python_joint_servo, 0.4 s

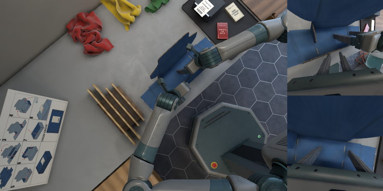R joints 79 2 -92 87 67 -84 74, 607 119 777, 21 4 -98, 20 -98 0, 114. L joints 80 65 -92 120 98 -53 58, 510 218 831, 8 -54 -84, 14 -83 55, 35. Torso joints 620. Base. Camera 491 464 1858, 9 -6 -99, -52 -85 0
right.servo_j([1.375, 0.040, -1.599, 1.514, 1.169, -1.463, 1.295])
right.gripper.move(0.114)
left.servo_j([1.394, 1.136, -1.606, 2.098, 1.709, -0.933, 1.018])
left.gripper.move(0.035)
torso.move(0.620)
base.move(0.000, 0.000, 0.000)

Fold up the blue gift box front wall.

right.servo_j([1.355, 0.031, -1.624, 1.489, 1.156, -1.449, 1.269])
right.gripper.move(0.115)
left.servo_j([1.358, 1.092, -1.637, 1.993, 1.709, -0.887, 0.942])
torso.move(0.617)
base.move(0.000, 0.000, 0.001)
